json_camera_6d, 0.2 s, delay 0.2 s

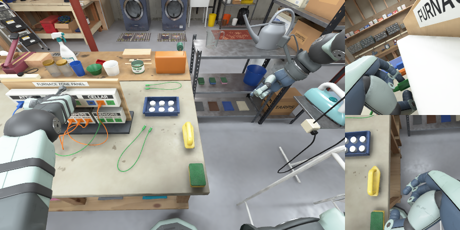R 269 -67 490, -76 61 23, 28 -1 96, 20, tips 14 17 91, 14 62 92, 5 37 62, -8 34 55. L -614 -36 669, -43 21 88, 90 17 40, 8, tips 13 -24 90, 15 -52 91, 6 -38 53, -8 -36 47. Base. Head -8 49. Camera 675, 0 -66 -75
{"right": {"position": [0.269, -0.067, 0.490], "rotation": [-0.583, -0.796, 0.163, 0.279, -0.007, 0.960], "gripper": 0.020, "thumb": [0.014, 0.017, 0.091], "index": [0.014, 0.062, 0.092], "middle": [0.005, 0.037, 0.062], "ring": [-0.008, 0.034, 0.055]}, "left": {"position": [-0.614, -0.036, 0.669], "rotation": [0.069, -0.962, 0.263, 0.900, 0.174, 0.399], "gripper": 0.008, "thumb": [0.013, -0.024, 0.090], "index": [0.015, -0.052, 0.091], "middle": [0.006, -0.038, 0.053], "ring": [-0.008, -0.036, 0.047]}, "base": [0.000, 0.000, 0.000], "head": [-0.147, 0.849]}

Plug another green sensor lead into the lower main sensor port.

{"right": {"position": [0.270, -0.067, 0.490], "rotation": [-0.583, -0.796, 0.164, 0.279, -0.007, 0.960], "gripper": 0.020, "thumb": [0.014, 0.017, 0.090], "index": [0.013, 0.062, 0.092], "middle": [0.005, 0.037, 0.062], "ring": [-0.009, 0.034, 0.056]}, "left": {"position": [-0.613, -0.036, 0.667], "rotation": [0.069, -0.962, 0.264, 0.900, 0.174, 0.400], "gripper": 0.013, "thumb": [0.014, -0.021, 0.090], "index": [0.015, -0.057, 0.091], "middle": [0.005, -0.036, 0.062], "ring": [-0.008, -0.035, 0.053]}, "base": [0.000, 0.000, 0.000], "head": [-0.147, 0.849]}
